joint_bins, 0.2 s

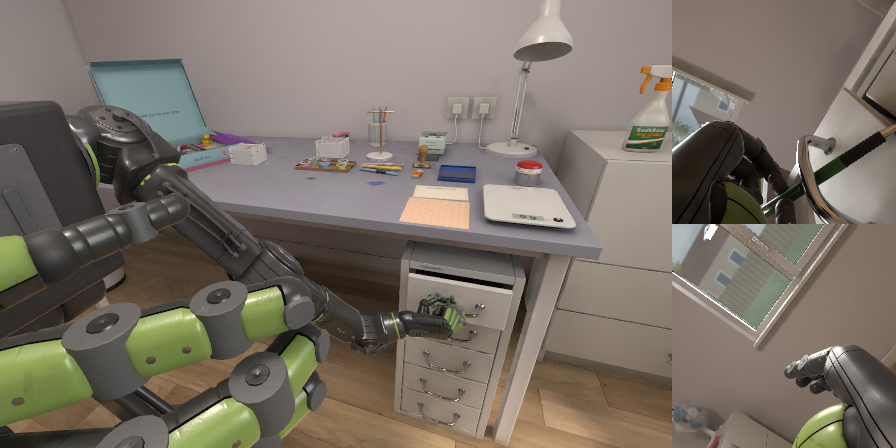R joints 35 19 -28 141 7 -70 120, 459 -37 1009, 49 87 6, 87 -49 2, 96, tips 15 -12 123, 21 106 124, 4 106 125, -13 107 122, -28 104 102. L joints 52 -1 128 42 61 -69 89, 575 497 581, 43 82 38, -90 39 17, 0, tips 18 -37 106, 19 -55 108, 6 -45 63, -10 -43 56, -22 -42 51. Torso joints 218. Camera 553 -119 1075, -34 82 -45, 93 36 -5

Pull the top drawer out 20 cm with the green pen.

129 128 128 128 128 127 128 255 128 128 128 128 128 128 128 128 128 128 128 128 128 128 128 138 120 152 136 122 117 117 1 128 128 128 128 128 127 128 128 128 128 128 128 128 128 128 127
